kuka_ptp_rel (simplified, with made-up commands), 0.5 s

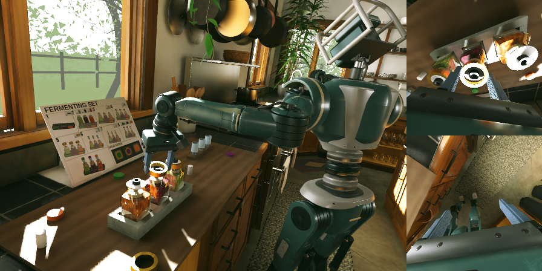R joints 103 55 -86 122 -76 98 -111, 364 -202 254, 0 0 -100, 0 -100 0, 110. L joints 95 135 -93 95 -86 80 146, 112 675 153, 23 3 -97, -10 99 1, 58. Torso joints 504. Base. Camera -576 888 476, 85 -44 -28, -43 -90 11

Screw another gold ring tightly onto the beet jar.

R: PTP_REL {A1 0.19, A2 -0.03, A3 0.13, A4 -0.06, A5 0.23, A6 0.18, A7 0.02}
L: PTP_REL {A1 -5.90, A2 -6.96, A3 0.94, A4 -2.34, A5 -2.43, A6 5.60, A7 5.21}
L: GRIP(49.1)
SET_torso({t1 -1.7})
